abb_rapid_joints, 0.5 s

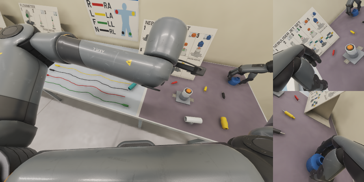R joints 38 74 -15 35 103 -89 -81, 494 -667 30, -1 -1 -100, 71 70 -1, 40, tips 17 16 123, 26 73 125, 6 73 124, -13 40 64. L joints 92 36 -68 131 62 -86 85, 392 -137 190, 2 0 -100, -86 51 -2, 50, tips 17 -13 124, 27 -80 125, 6 -80 125, -13 -40 66. Torso joints 519. Base. Camera 122 -3 482, 57 -2 -82, -4 -100 0
T_ROB_R: MoveAbsJ [37.9,73.9,-15.3,35.5,103.0,-88.7,-81.0], vmax, fine, tool0;
T_ROB_R: g_MoveTo 40.3;
T_ROB_R: Set_thumb [16.7,16.1,123.5];
T_ROB_R: Set_index [25.9,73.1,124.6];
T_ROB_R: Set_middle [5.6,72.8,124.3];
T_ROB_R: Set_ring [-13.2,40.2,64.1];
T_ROB_L: MoveAbsJ [92.2,36.2,-68.4,131.0,61.7,-85.6,84.5], vmax, fine, tool0;
T_ROB_L: g_MoveTo 50.3;
T_ROB_L: Set_thumb [16.6,-12.9,123.6];
T_ROB_L: Set_index [26.5,-79.6,124.9];
T_ROB_L: Set_middle [5.6,-79.9,125.0];
T_ROB_L: Set_ring [-13.1,-40.2,66.5];
Set_torso [518.8];
Set_base [0.0,0.0,0.0];

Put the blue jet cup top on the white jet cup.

T_ROB_R: MoveAbsJ [22.9,85.2,-11.6,62.6,116.6,-85.8,-71.2], vmax, fine, tool0;
T_ROB_R: g_MoveTo 25.3;
T_ROB_R: Set_thumb [20.7,53.1,112.5];
T_ROB_R: Set_index [23.9,53.1,119.6];
T_ROB_R: Set_middle [5.6,53.8,118.3];
T_ROB_R: Set_ring [-13.2,40.3,59.4];
T_ROB_L: MoveAbsJ [92.3,36.3,-68.2,131.0,62.0,-85.6,84.4], vmax, fine, tool0;
T_ROB_L: g_MoveTo 50.9;
T_ROB_L: Set_thumb [16.7,-13.0,123.6];
T_ROB_L: Set_index [27.0,-79.7,124.9];
T_ROB_L: Set_ring [-13.2,-40.1,65.9];
Set_torso [517.3];
